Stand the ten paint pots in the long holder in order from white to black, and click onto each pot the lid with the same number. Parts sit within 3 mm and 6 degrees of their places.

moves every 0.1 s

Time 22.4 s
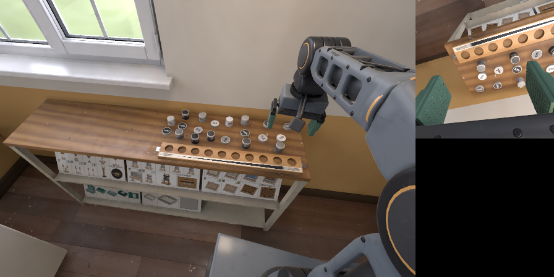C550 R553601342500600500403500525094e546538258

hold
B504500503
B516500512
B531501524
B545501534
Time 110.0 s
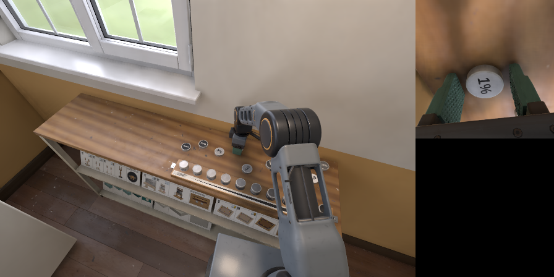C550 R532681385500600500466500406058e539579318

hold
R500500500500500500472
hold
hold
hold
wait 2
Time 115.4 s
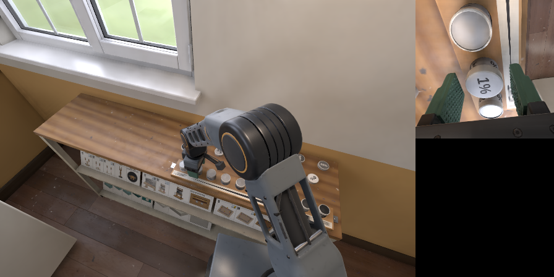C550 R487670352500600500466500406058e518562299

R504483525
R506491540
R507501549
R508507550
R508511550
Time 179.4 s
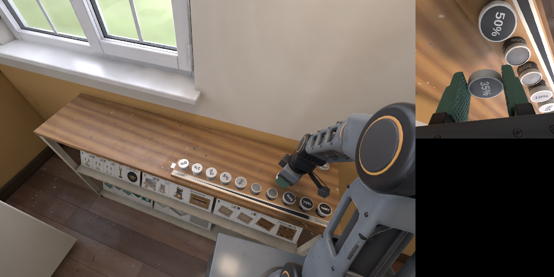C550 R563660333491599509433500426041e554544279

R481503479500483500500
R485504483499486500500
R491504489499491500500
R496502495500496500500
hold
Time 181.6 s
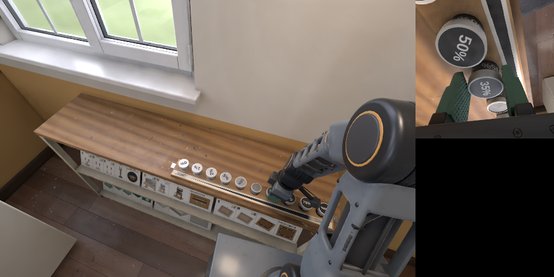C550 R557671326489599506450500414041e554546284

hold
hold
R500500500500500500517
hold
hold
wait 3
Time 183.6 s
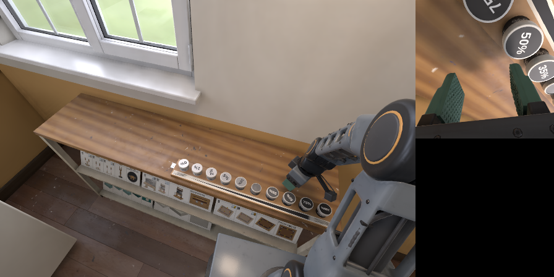C550 R576665336492599510420500440058e559547283

R533504518500519500500
R533504518500518500500
R533504518500518500500
R534505518500519499500
R533505518500519499500
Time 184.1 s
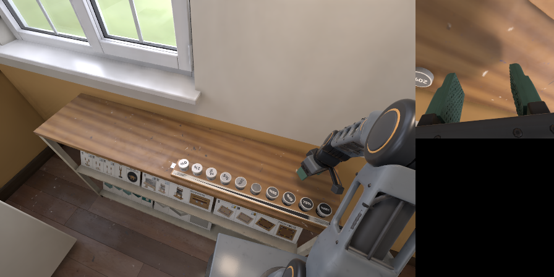C550 R593667345496599511405500470058e568553290

R533505518500519499500
R534505518500519500500
R533505517500518500500
R533506517500518500500
R532507517500518499500
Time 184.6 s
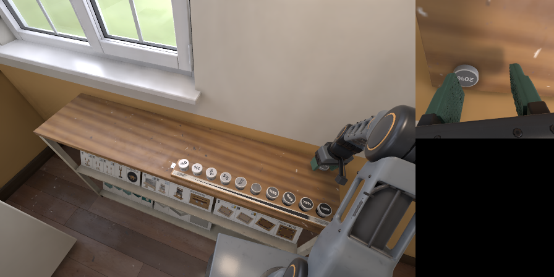C550 R610670355500599512400499504058e576561296

R527508515501516499500
R519507510501512499500
R510504505
R503501502500502500500
hold
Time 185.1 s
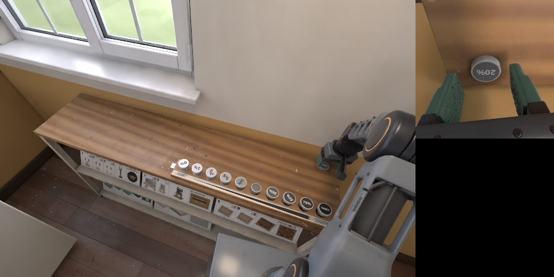C550 R617672358502599512402500518058e581567300

hold
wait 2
R500508501
R501515502
R501517502
R500514501
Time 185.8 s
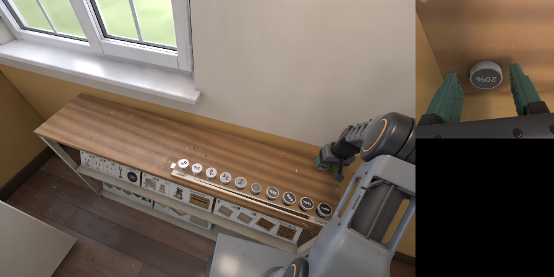C550 R617677359502599512402500518058e582570301

R500510501
R500508501
R500504501
hold
hold
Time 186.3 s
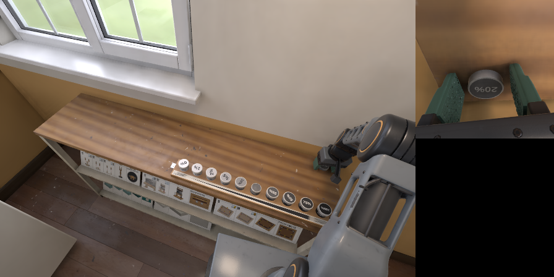C550 R617680359502599512402500518058e582572303

hold
R500500500500500500472
hold
hold
hold
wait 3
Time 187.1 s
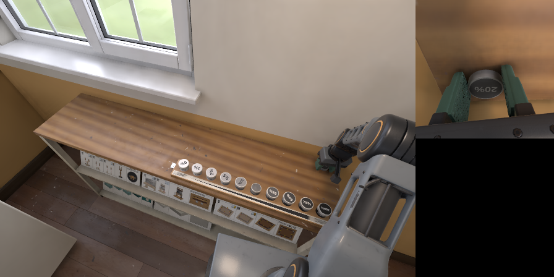C550 R617680359502599512402500518041e582572303

hold
R500494500500498500500
R499482499500495500500
R493470497500490500500
R485464494500486500500
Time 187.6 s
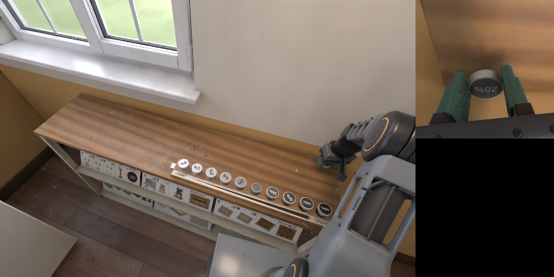C550 R615672359501599512400500508040e580568300

R475466491500482500500
R467473488500481500500
R461481485500481500500
R457488484499482500500
R456494483499482501500
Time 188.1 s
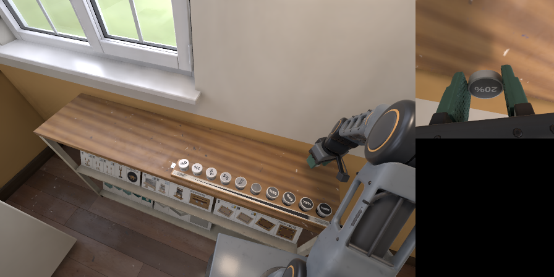C550 R597661352498599512403501475040e570554292

R455497483500481501500
R455499483500481501500
R456500483500481500500
R456500483499481500500
R456500483500482500500
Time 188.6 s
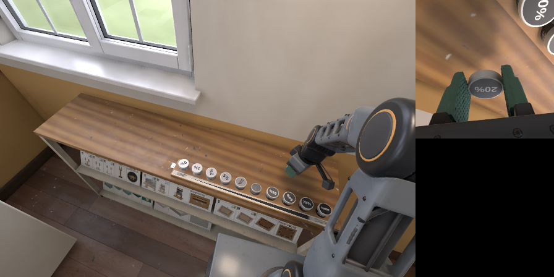C550 R573660342494599510418500443040e559547285

R456500483500482501500
R456500483500481501500
R456500483499481501500
R455501483500481500500
R460503485500484500500
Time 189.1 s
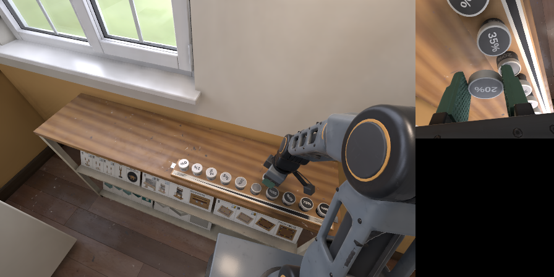C550 R550661333491599508441501419040e550544279

R468505487500487501500
R481504492500491501500
R492502497
hold
hold
hold
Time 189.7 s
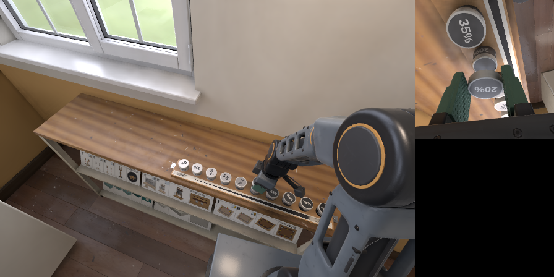C550 R543662331489599507450500414040e547543278

R499507501
R499513501
R499516501
R500513500
R500510500
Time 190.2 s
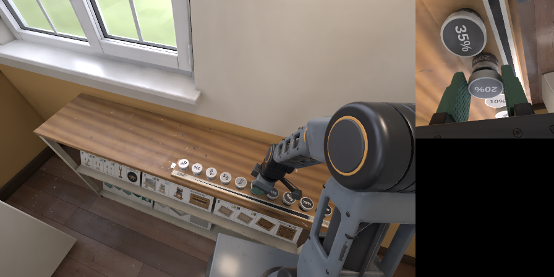C550 R543667331489599506450500414040e547545284

R500508500
R500507500
R500506500
R500506500
R500505501
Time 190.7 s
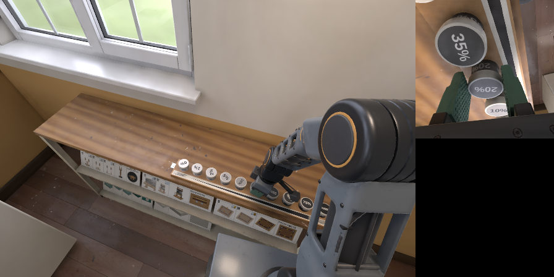C550 R543671331489599507450500414040e547547287

R500505500
hold
hold
R500500501500500500500
hold
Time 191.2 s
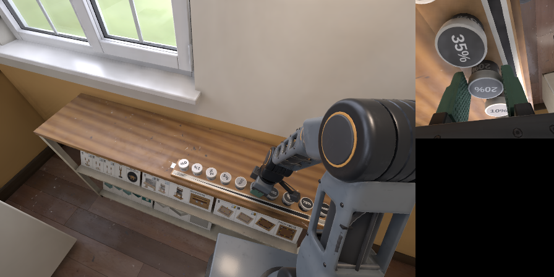C550 R543671331489599507450500414040e547547287

hold
hold
R500500500
hold
hold
hold
R500500500500500500518
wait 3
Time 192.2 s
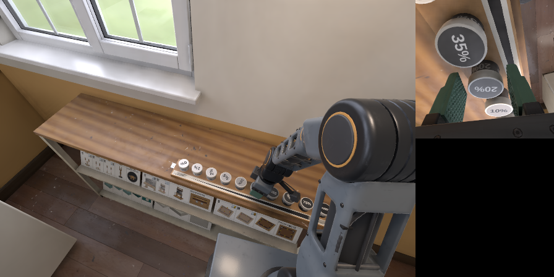C550 R543671331489599507450500414056e547547287

hold
hold
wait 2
R500489500499500500500
R500477500
R500462500
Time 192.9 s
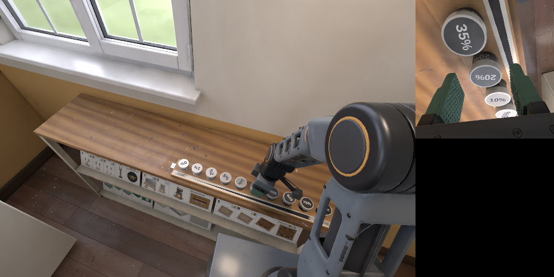C550 R543665331489599506450500414058e547545283

R500453500
R500447500
R500450500500500499500
R500462501
R500476500
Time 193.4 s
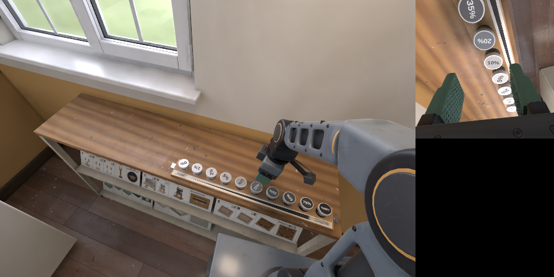C550 R543641331490599507450501414058e546539263

R500489500
hold
hold
hold
hold
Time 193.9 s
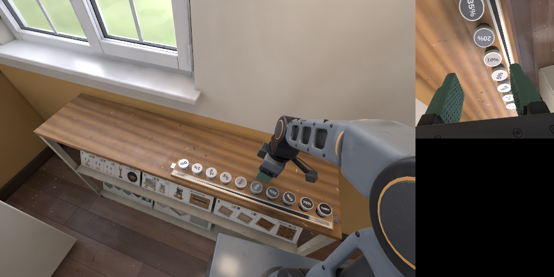C550 R543640331490599506450500414058e546538261

hold
hold
hold
hold
hold
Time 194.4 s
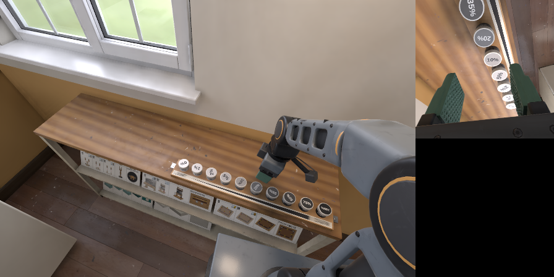C550 R543640331490599506450500414058e546538261

done
